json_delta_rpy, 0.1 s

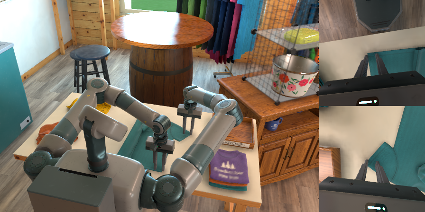R 722 -225 15, 0 0 -100, 1 100 0, 28. L 411 -134 15, 0 0 -100, 0 100 0, 28. Base. Camera -588 -347 1045, 82 18 -55, 23 -97 2

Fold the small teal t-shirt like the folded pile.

{"right": {"position": {"x": 0.1, "y": 0.9, "z": -0.7}}, "left": {"position": {"x": 0.0, "y": 0.0, "z": -1.5}}}
